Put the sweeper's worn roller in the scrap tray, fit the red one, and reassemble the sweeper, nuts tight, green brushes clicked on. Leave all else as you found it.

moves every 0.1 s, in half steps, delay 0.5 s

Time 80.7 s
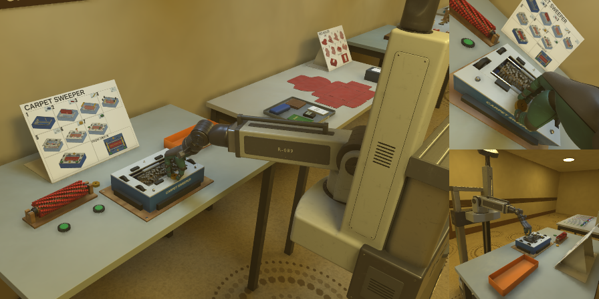C529 R471708577502600500412501547020t516530622i524564623m506565622r492529566l484531557e519654558

R499498502497388500500
R499500502496388499500t500510497i499495499m500494498r500500499
R499498502497386497500t500501500i500501500m500501500r500500501l501500500
R499498502498412499500t500500499r499500500l499500500
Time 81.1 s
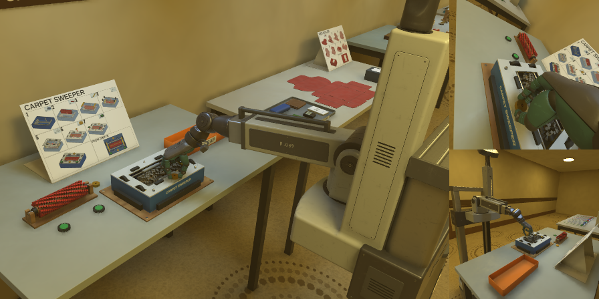C529 R471708577501600501404501472020t516530622i524564623m506565622r492528565l484531557e515654576

R499496502498456499500t500500499i500501500m500501500r500500499l499500500
R500496503498512499500t500500499i500501500m500501500r500500499l500500501
R502496504498568499500i500501500m500502500l501500500
R503498503498602499500t500496500i500504500m500504500
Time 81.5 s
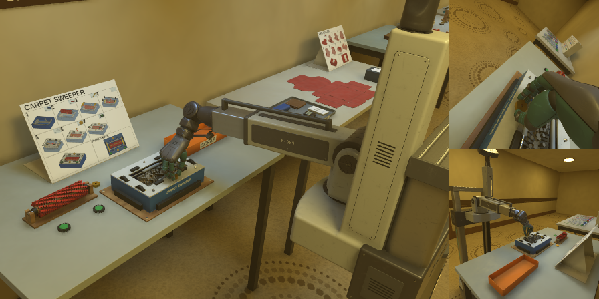C529 R471708577500600501456501410021t515529622i524564623m506565622r492528565l484531557e497654589

R502498501499610502500i500504500
R499498502500612503500m500502500r500500501l500500502
R500498503502612501500m500501500r500501505l500499505
R502500501500614500500i499501500m500501500r500501506l499501507
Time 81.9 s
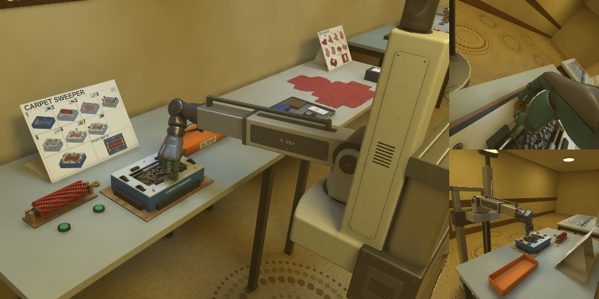C529 R471707578500600501471501404024t516527621i524566623m506567622r492528565l483531557e498654589

R500500500502614501500l499501510
R500500500502608501500r499501503
R499498502503602503500r499501503l500501504
R499498502503600503500t499500500r500501503l500501502
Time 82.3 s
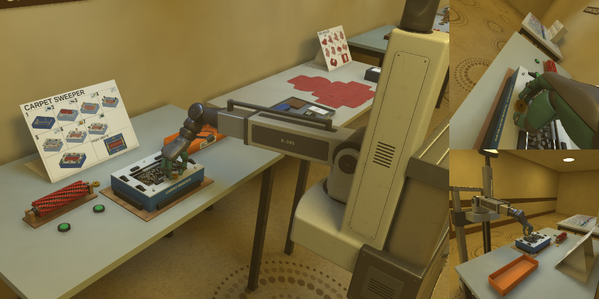C529 R471707578501600500411501455032t516523621i525570623m506570622r492528566l483531557e515653576

R497498500502604501500r500501503l500501502
R499500502501606498500r500501503l500501502
R497500503503610500500
R497500503503612500500l501500502
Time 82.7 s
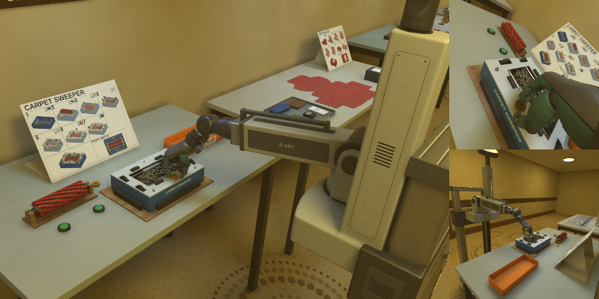C529 R472707578501600499406502534033t516523621i524571623m506571622r492530573l482531567e520653558

R497500503501614498500
R499500504501614498500
R499500504500614497500l500500501
R500502503500614497500t500501500i500498500m500499500
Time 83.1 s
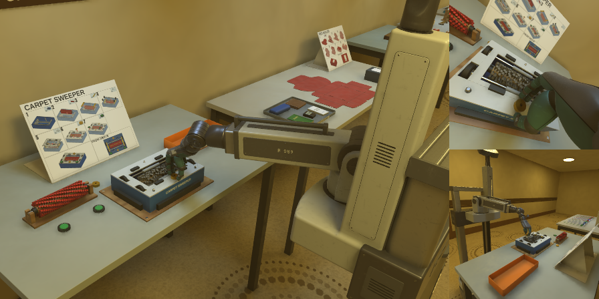C529 R472707577500600499456501590033t515523621i524571623m506571622r492531577l481532569e508653545

R499502502500612497500t500505500i500495500m500496500
R500502503500602497500t500508500
R499500504500564497500t500508500i500495500m500496500
R500500503t500498501i500495500m500496501
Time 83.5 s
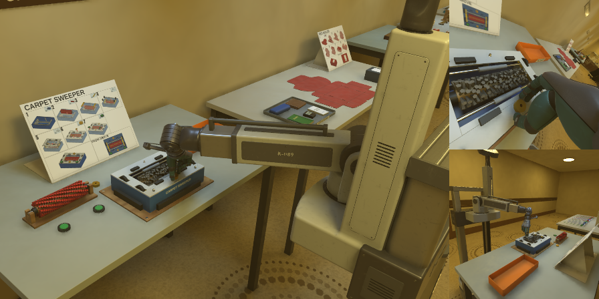C529 R471707577499600500537501593033t515523621i524571623m506571622r492531578l482532570e486654544

Rt501497500m500496500
R500500503498500499500t501502500i500499500m500500499
R499500502498490499500t501512497i499496499m500497498r500499498l501500499
R499500502497450500500t502520494i499492498m500493497r500499496l501499496
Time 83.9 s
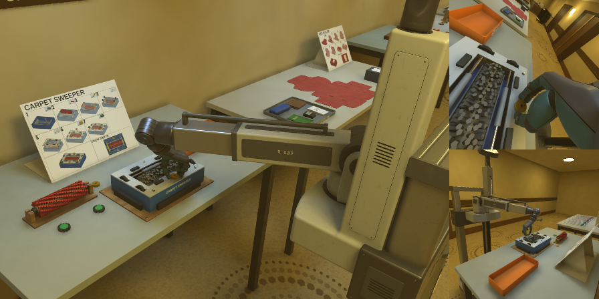C529 R471707577499600501591500542024t515527622i524566623m506568622r492531578l482532570e471654554

R500500503499410502500t502522492i498488497m500490496l502499496
R502500501500392500500t502519493r500499496l502499496
R502500501502386501500t502520493r500499496l502500496
R502500501502386501500i498488497r500499496l501499496
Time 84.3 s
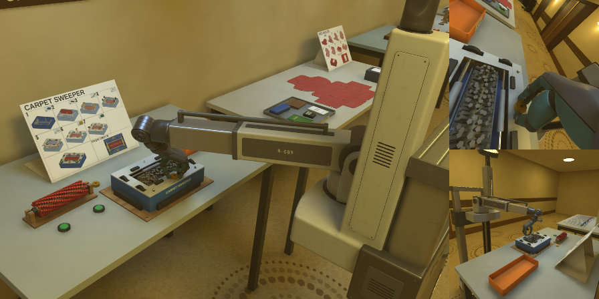C529 R471707578500600501592499539023t515527622i524564623m506566622r492531578l482532570e471655555

R502500501502386501500r500499496l501499496
R502500501500388500500r500499496l500499496
R502500501499388502500t501520493r500499496
R502500501499390502500r500499496
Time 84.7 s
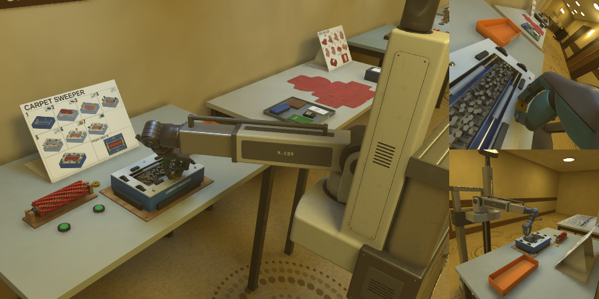C529 R471708577501600499550500587020t515529622i524564623m507565622r492530574l483531565e487654544

R502500501500394503500r500499496l501501499
R502500501500396503500
R502500504499400502500m499490497r500500497l500501499
R500500503497400500500
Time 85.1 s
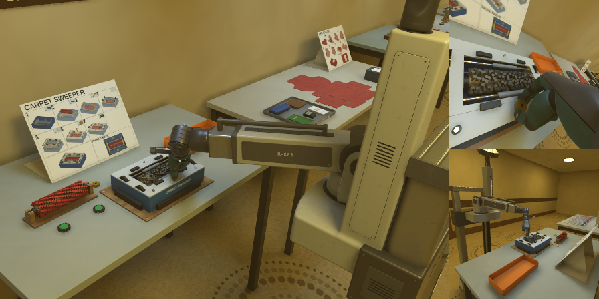C529 R471707577501600500468501595020t516530622i524564623m507565622r492529569l484530560e509654546

R500500503497398500500
R500500503496392502500
R500500503496388502500m500490496r500501498
R500500503497388500500
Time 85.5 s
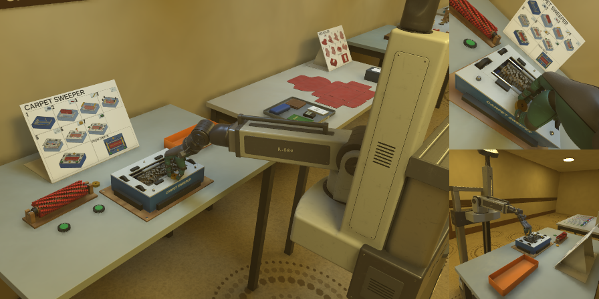C529 R471707577501600501407501537020t515530622i524564623m506565622r492528566l484531558e519653558

R500500503497388500500
R499500502497386500500
R497500503497388497500
R497498503497416497500
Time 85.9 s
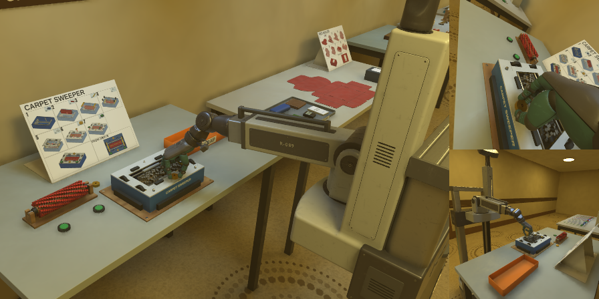C529 R471707577501600501408501460019t515530622i523564623m506565622r492528565l483531557e515654577

R499498502497462497500
hold
hold
hold
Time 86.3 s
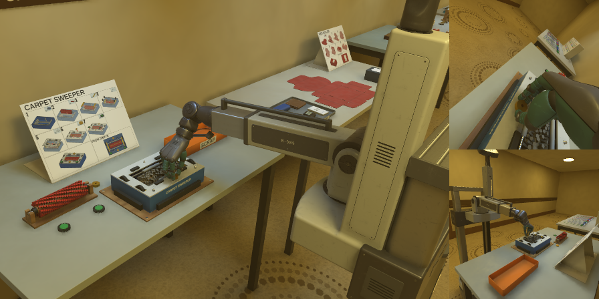C529 R471707577499600501458501409019t515530622i523564623m506565622r492529564l483531557e497654589

R500496503
R500492503
R499488502
R500488500
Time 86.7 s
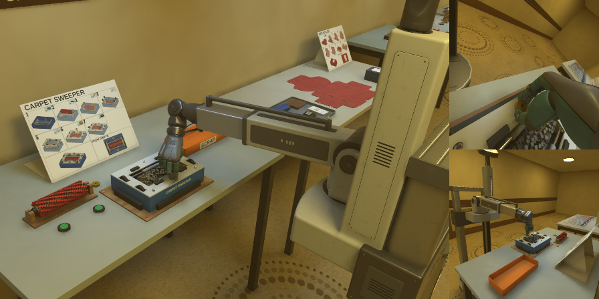C529 R471707577500600500484500401019t515529622i523563623m506564622r492529564l483531557e492654591

R502488501t500513496i499491498m500494498r499500498l501500500
R500490503
R500494503
Rt502514495i499492498
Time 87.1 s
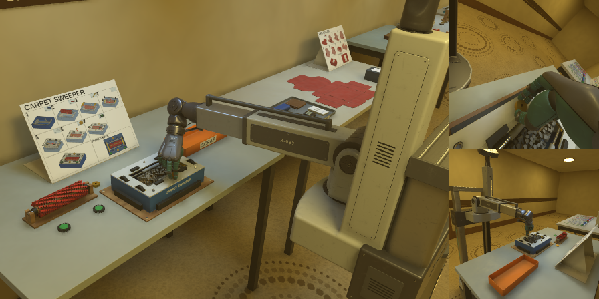C529 R471706577500600500484500401019t515529622i523564623m506565622r492529564l483531557e492653591

hold
hold
R509482511502504501500
R521466521502512501500
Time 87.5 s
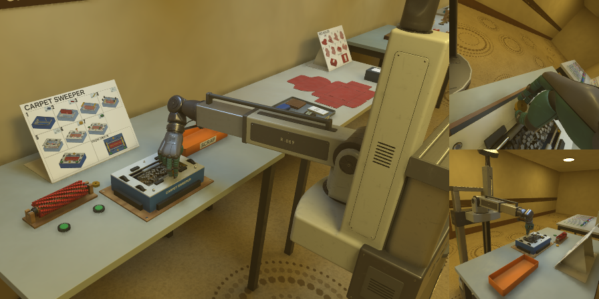C529 R471704577500600500484500401020t513529622i524563623m506565623r492529564l483531556e492651591

R541472541500534503500
R561490558500558503500
R574498570499570502500t503515495i498492498m500493497l500500501
R578500575500572500500t504517494i498491498m500492497
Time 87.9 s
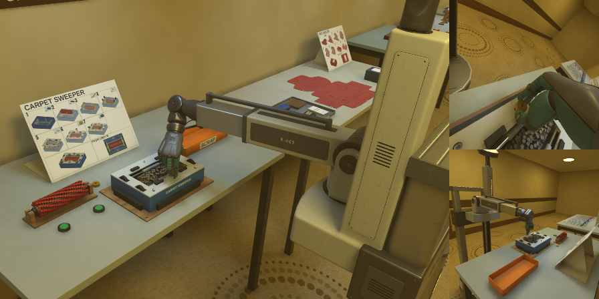C529 R472702578500600500483500401020t513529622i524563623m506565623r492528564l483531556e493650591

R576500577500572500500t504520493i498489497m500491496
R579500577500572500500
R579500577498572499500i498488497
R578502578500572497500m499491497
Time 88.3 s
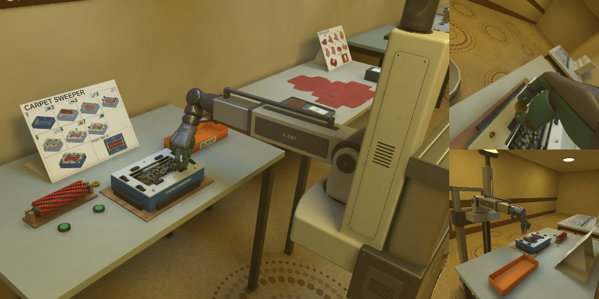C529 R484699589499600500448500414020t514529622i524563623m506565623r492528564l483531556e513647597

R578502578501572498500
R579502577501572498500
R570504569501572498500
R558512561501568498500
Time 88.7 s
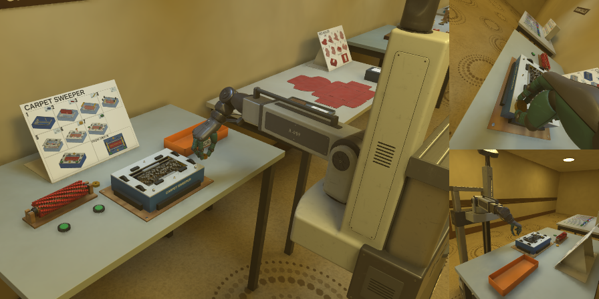C529 R500699605499600500412499453019t515529622i524563623m507565622r492528564l482531556e538647602

R549536550501550498500
R537562540501528498500
R523584525501512498500
R508592509
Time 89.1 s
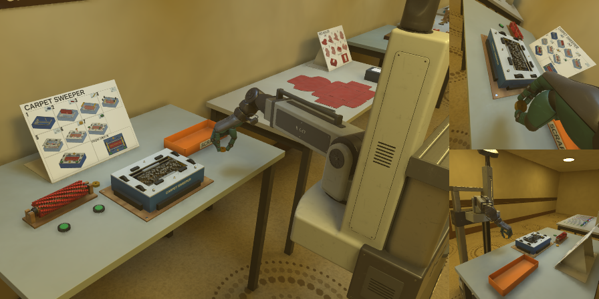C529 R517699621499600499400499505019t515529622i524563623m506564622r492528564l482531556e556647602

R500582503
R499564502501500498500
R499538502
R497516500t502515495i498491498m500493498r500500499
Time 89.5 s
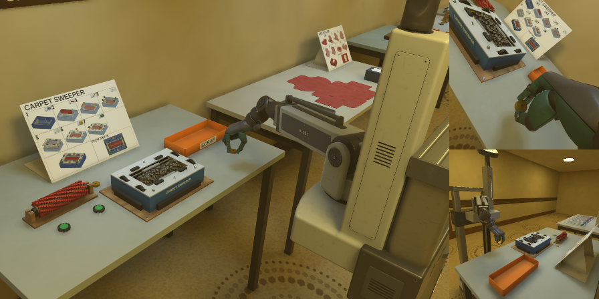C529 R525711630499600499405499531019t515529622i524563623m506564622r492528564l482531556e563657603

Rt501505498i499497499m500498499
R500500500t500499500i500501500m500501500r499500500l499500500
Rr499500500l499500500
Ri500501500m500501500r500500499l501500500
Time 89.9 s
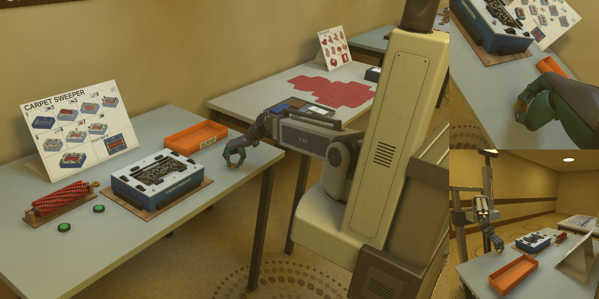C529 R526725630500600500405500531019t515529622i524563623m506564622r492528564l482531556e563668603

R499500502t500499500m500501500r501500500l501500500
Rt500497500i500503500m500503500
Rt500493500i500508500m500506500r500500503l500500502
Rt500494500i500508500m500506500r499501506l500500508
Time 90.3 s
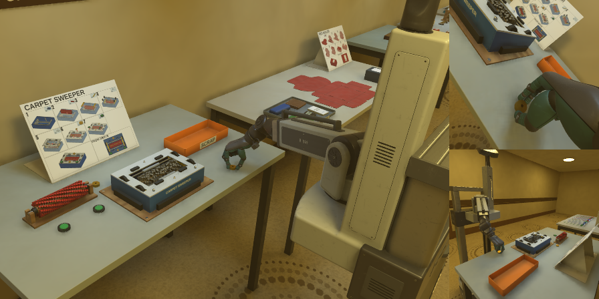C529 R526725630500600500405500531023t515527622i524565623m506566623r491528564l481531556e563668603

Rt500497500l501500508
Rm500502500r500502509l500501507
Rl500501503
Rr500502505l500501502
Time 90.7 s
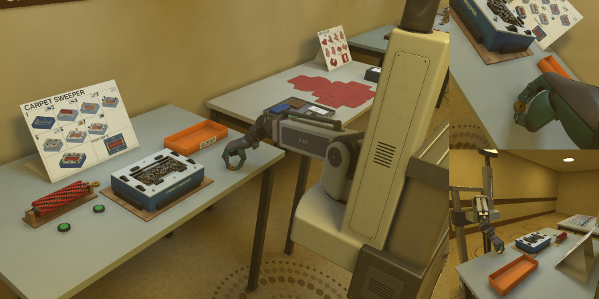C529 R526725630500600500405500531033t514523622i524570623m506571623r492528566l482531557e563668603

Rr500501503l500501505
Rl500501505
Rl500501504
hold
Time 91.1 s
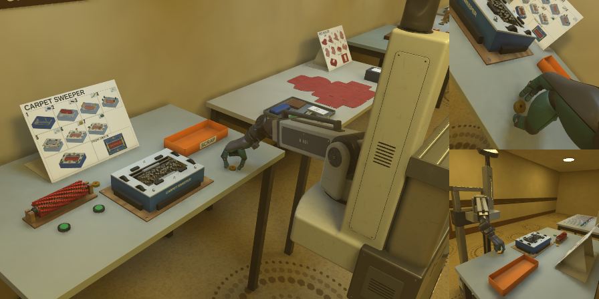C529 R526725630500600500405500531037t514521622i524574623m506574623r492530575l482531565e563668603

hold
hold
hold
R497500500
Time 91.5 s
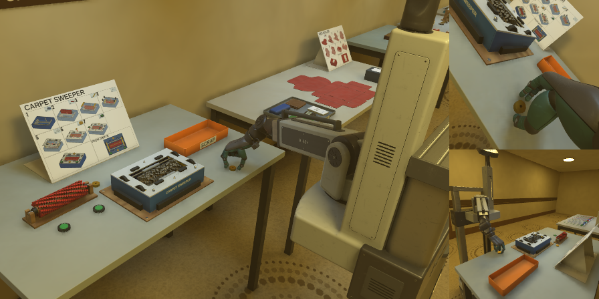C529 R526725630500600500405500531038t514521622i524574623m506574623r492531578l482532570e563668603

hold
R499502502
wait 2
R499496502
R499492502
R499490502
R499488502
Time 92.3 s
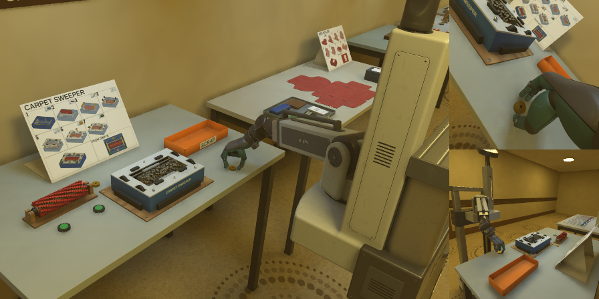C529 R525726630500600500405500531038t514521622i524574623m506574623r492531578l482532570e563668603

hold
R499496502
hold
hold
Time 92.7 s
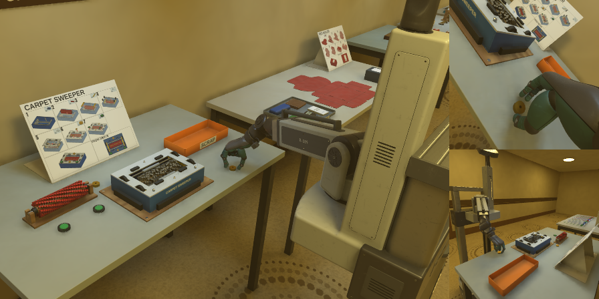C529 R525724630500600500405500531038t514521622i524574623m506574623r492531578l482532570e563667603

hold
Rt501497501i500505500m500502500r499500501
Rt500488502i499514500m500510502r499503514l500501506
Rt500477501i498523497m499521501r497521534l497512523
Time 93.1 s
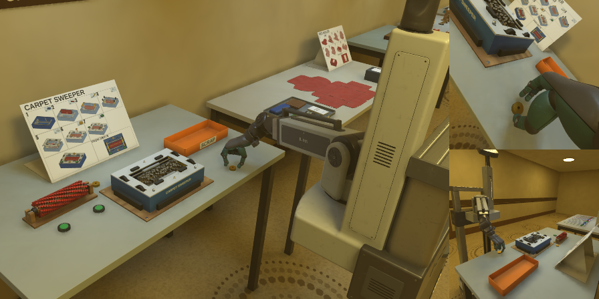C529 R525723630500600500405500531038t514521622i524574623m506574623r492531578l482532570e563666603

Rt500474499i498523496m498526500r496555541l491539534
Rt501481498i498516496m498521498r497569525l490559523
Rr499551506l492555504
Rl497532494
Rt500499500m500501500r500507498l500513495
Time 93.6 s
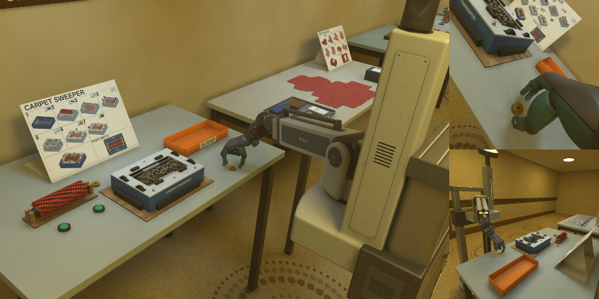C529 R525723630500600500405500531062t514509624i523588623m506584624r490536595l481534579e563666603

R499496502l501504498
R499474502
R500448500
R496424499
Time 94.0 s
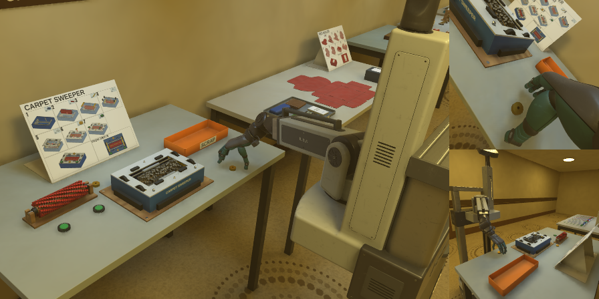C529 R525723630500600500405500531093t515491622i521603619m504605623r487603620l471597601e563666603

R484412497
R458420490503504497500
R429434484504508493500t500502500i500498501m500498500r500499500l500499501
R402460479504512490500t500505500i500495502m500495500r500495500l500497502
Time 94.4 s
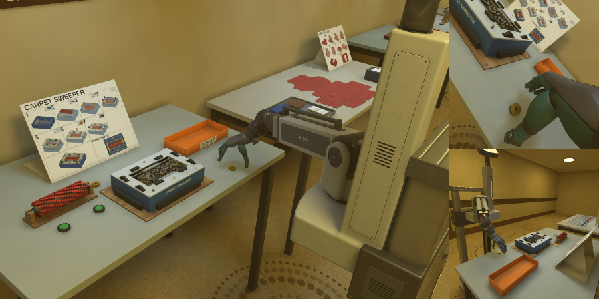C529 R525717630500600500405500531093t515490622i521604619m504605623r487605620l472601599e563661602

R386484475505514488500t500508500i500493502m500491500r500492500l500494503
R379498472508514488500t500510500i500491503m500490500r500490499l500493504
R380500470506514490500t500510500i500490502m500489500r500490499l501492504
R380500470506514490500t500511500i500492502m500489500r500490500l501493503
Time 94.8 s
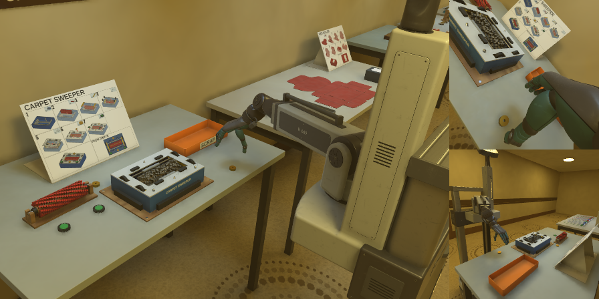C529 R517700628503600502406502533093t515491622i521603619m504605623r487605620l472601599e555647599

R379500472506514490500t500509500i500492501m500495500r500495500
R379502472506514490500t500502500i500494501m500495500r500494500l500496501
R382502471506514490500t499500500i500496500l500497501
R383502473506514490500t499500500
